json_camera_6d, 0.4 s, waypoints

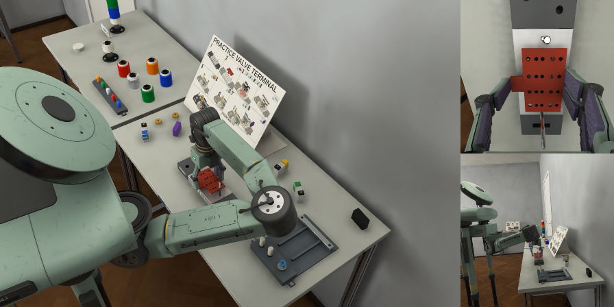R -73 83 1405, -1 70 71, 83 -39 40, 73. Base. Camera 1115, 1 -70 -71
{"arm": {"position": [-0.073, 0.083, 1.405], "rotation": [-0.564, -0.591, 0.577, 0.826, -0.394, 0.403], "gripper": 0.073}, "base": [0.000, 0.000, 0.000]}

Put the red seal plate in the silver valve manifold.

{"arm": {"position": [-0.073, 0.089, 1.410], "rotation": [-0.564, -0.591, 0.577, 0.826, -0.395, 0.403], "gripper": 0.062}, "base": [0.000, 0.000, 0.000]}
